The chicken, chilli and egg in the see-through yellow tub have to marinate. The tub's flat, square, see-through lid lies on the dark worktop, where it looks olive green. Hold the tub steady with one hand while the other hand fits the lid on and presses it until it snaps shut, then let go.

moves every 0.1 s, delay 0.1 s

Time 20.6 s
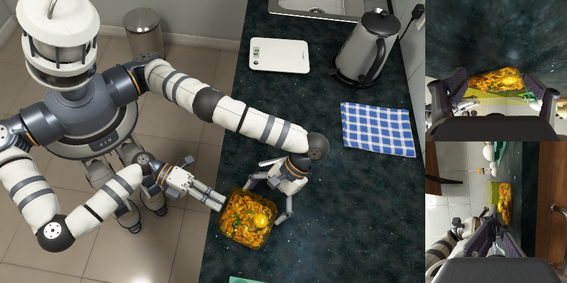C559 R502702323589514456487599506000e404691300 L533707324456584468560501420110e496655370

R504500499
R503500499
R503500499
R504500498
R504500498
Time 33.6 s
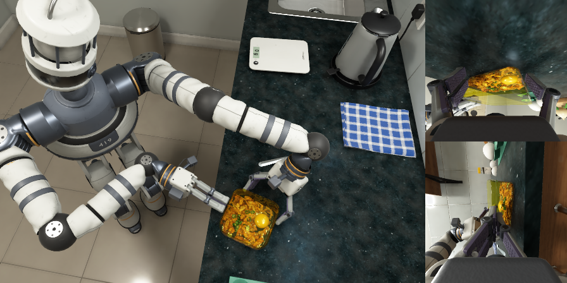C559 R503702323589514456487599506000e404691300 L533707324457584467561500421110e497655370

hold
hold
hold
hold
hold
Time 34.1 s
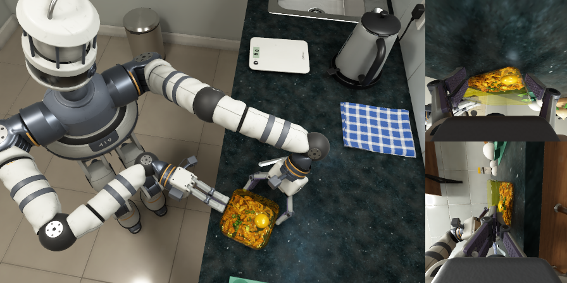C559 R503702323589514456487599506000e404691300 L533707324457584467561500421110e497655370

hold
hold
hold
hold
hold
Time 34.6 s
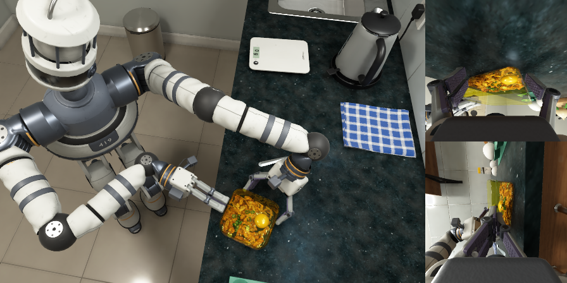C559 R503702323589514456487599506000e404691300 L533707324457584467561500421110e497655370

hold
hold
hold
hold
hold
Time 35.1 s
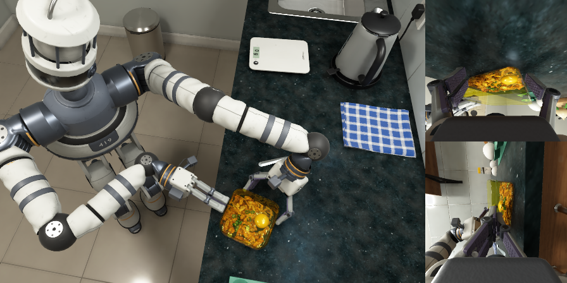C559 R503702323589514456487599506000e404691300 L533707324457584467561500421110e497655370

hold
hold
hold
hold
hold
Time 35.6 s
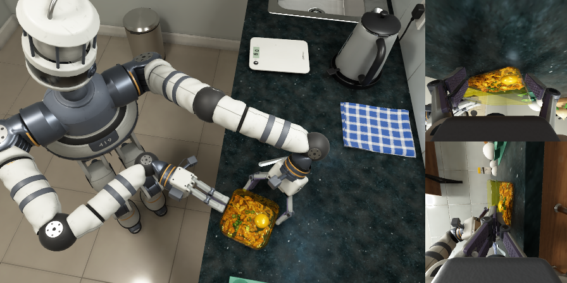C559 R503702323589514456487599506000e404691300 L533707324457584467561500421110e497655370

hold
hold
hold
hold
hold
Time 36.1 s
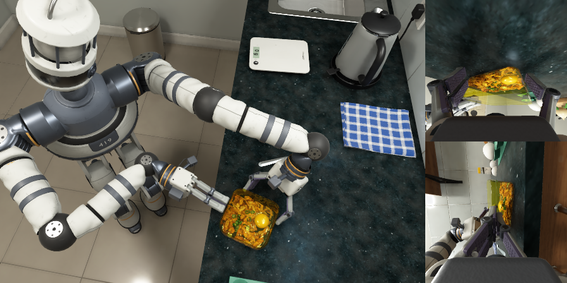C559 R503702323589514456487599506000e404691300 L533707324457584467561500421110e497655370

hold
hold
hold
hold
hold
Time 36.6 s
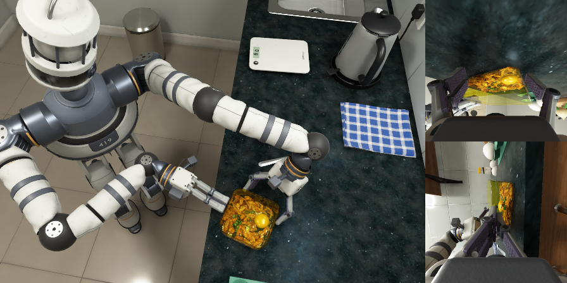C559 R503702323589514456487599506000e404691300 L533707324457584467561500421110e497655370

hold
hold
hold
hold
hold
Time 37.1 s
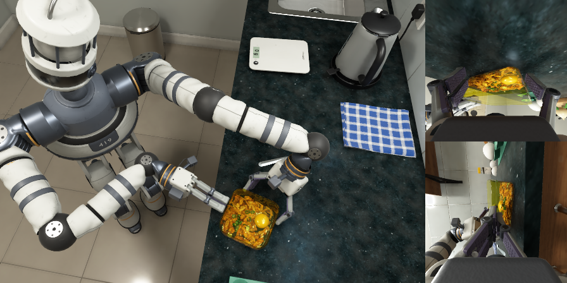C559 R503702323589514456487599506000e404691300 L533707324457584467561500421110e497655370

hold
hold
hold
hold
hold
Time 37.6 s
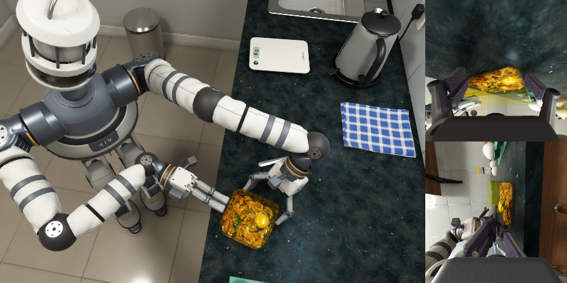C559 R503702323589514456487599506000e404691300 L533707324457584467561500421110e497655370

hold
hold
hold
hold
hold
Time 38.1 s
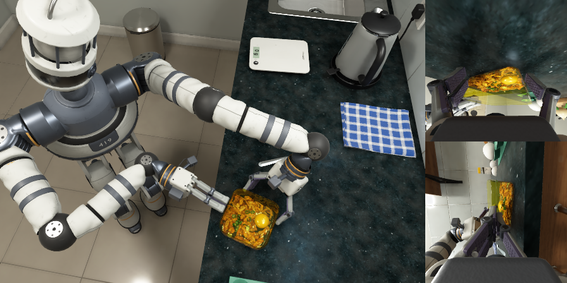C559 R503702323589514456487599506000e404691300 L533707324457584467561500421110e497655370

hold
hold
hold
hold
hold
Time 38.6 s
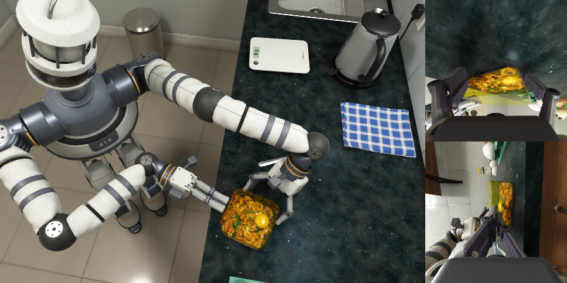C559 R503702323589514456487599506000e404691300 L533707324457584467561500421110e497655370

hold
hold
hold
hold
hold
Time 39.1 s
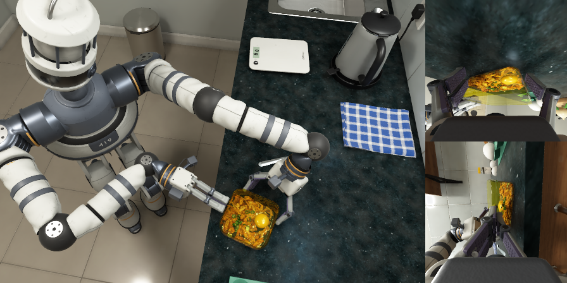C559 R503702323589514456487599506000e404691300 L533707324457584467561500421110e497655370

hold
hold
R498500501
R496498502500499501500
R497488502502497505500
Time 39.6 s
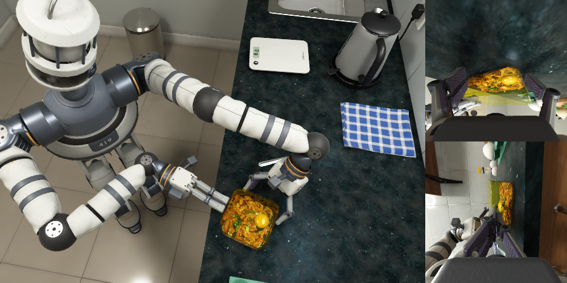C559 R503702323589515456487599506000e404691300 L533707324457584467561500421110e497655370

R502477499504494510500
R518474490505491514500
R535477481506490515500
R543486478506491513500
R543496479505493510500e517485515
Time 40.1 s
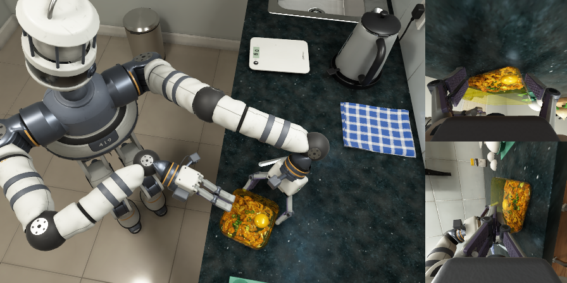C559 R512692318588535469466594510000e406675300 L533707324457584468561500420110e496655370

R537503481503495505500e518497516
R531506484e517503516
R521509489e512506511
R512510494
R505509497
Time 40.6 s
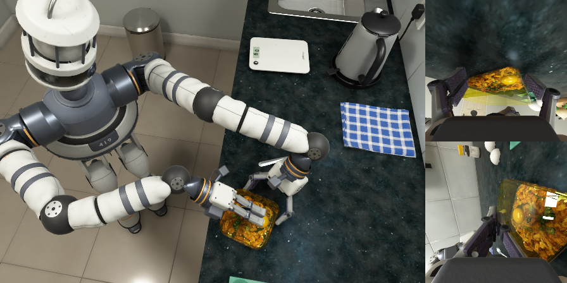C559 R528694310587543476459590512000e413676307 L533708324457584468561500421110e497655370

R502505498 L499499500
R501504499 L499500500
R501504500
hold
hold
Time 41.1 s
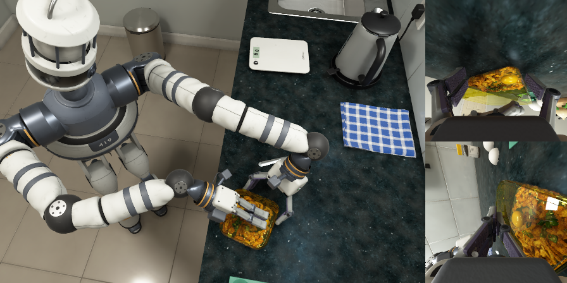C559 R529696310588542475460591512000e413676307 L533707324457584467561500421110e496655370

hold
hold
hold
hold
hold
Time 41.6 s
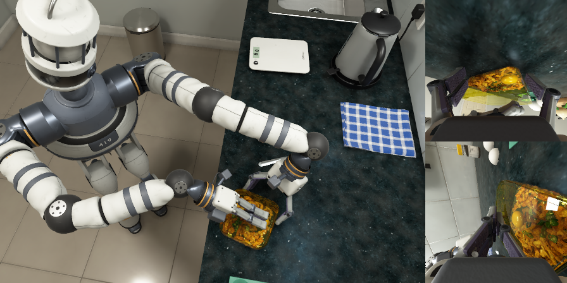C559 R529696310588542475460591511000e413676307 L533707324457584467561500421110e496655370

hold
hold
hold
hold
hold
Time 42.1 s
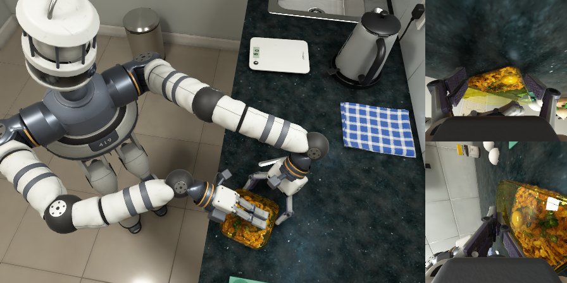C559 R529696310588541475460591511000e413676307 L533707324457584467561500421110e496655370

hold
hold
hold
hold
hold
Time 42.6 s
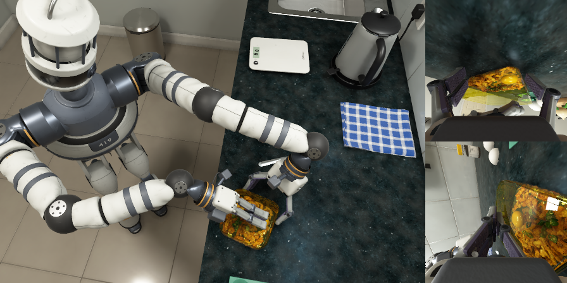C559 R529696310588542475460591511000e413676307 L533707324457584467561500421110e496655370

hold
hold
hold
hold
hold
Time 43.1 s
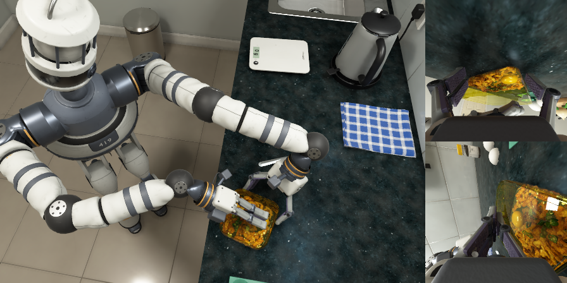C559 R529696310588542475460591511000e413676307 L533707324457584467561500421110e496655370

hold
hold
hold
hold
hold
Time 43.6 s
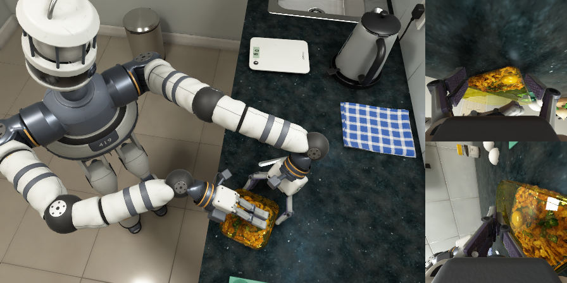C559 R529696310588542475460591511000e413676307 L533707324457584467561500421110e496655370

hold
hold
hold
hold
hold
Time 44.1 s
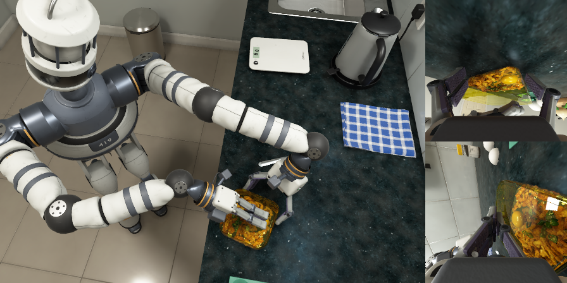C559 R529696310588542475460591511000e413676307 L533707324457584467561500421110e496655370

hold
hold
hold
hold
hold
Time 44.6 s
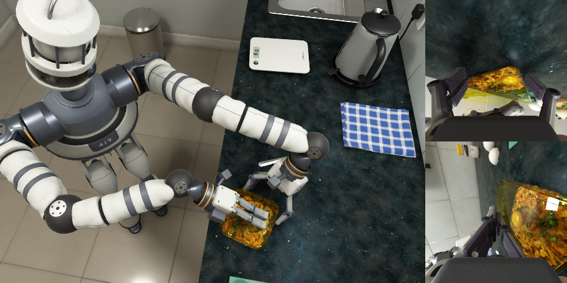C559 R529696310588542475460591511000e413676307 L533707324457584467561500421110e496655370

hold
hold
hold
hold
hold
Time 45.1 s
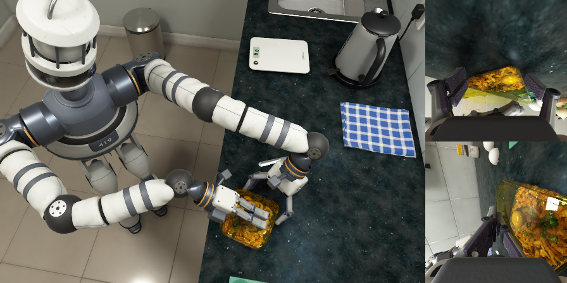C559 R529696310588542475460591511000e413676307 L533707324457584467561500421110e496655370

hold
hold
hold
hold
hold
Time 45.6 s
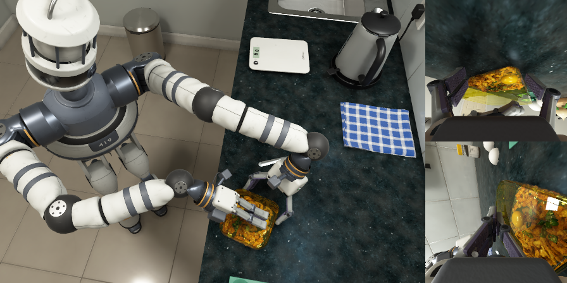C559 R529696310588542475460591511000e413676307 L533707324457584467561500421110e496655370

hold
hold
hold
hold
hold
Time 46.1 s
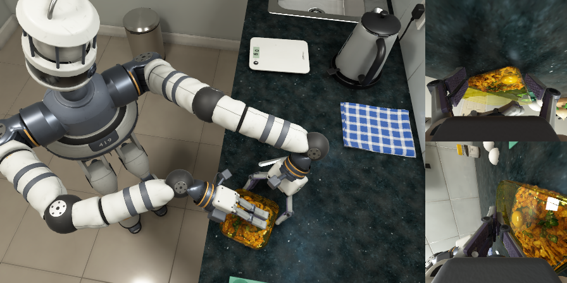C559 R529696310588542475460591511000e413676307 L533707324457584467561500421110e496655370

hold
hold
hold
hold
hold
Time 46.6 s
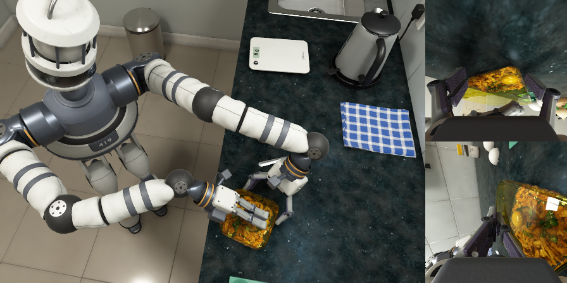C559 R529696310588542475460591511000e413676307 L533707324457584467561500421110e496655370

hold
hold
hold
hold
R501504499
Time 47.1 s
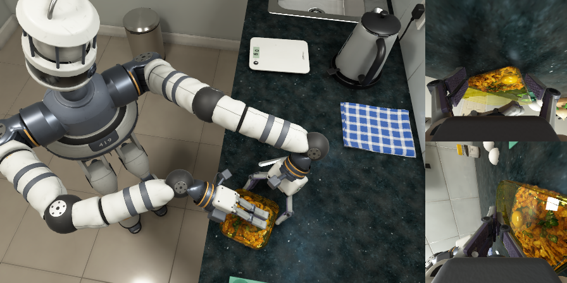C559 R529696310588542475460591511000e413676307 L533707324457584467561500421110e496655370

R502506499 L499500499
R502508499
R503510499 L498500499
R503512499
R504514499
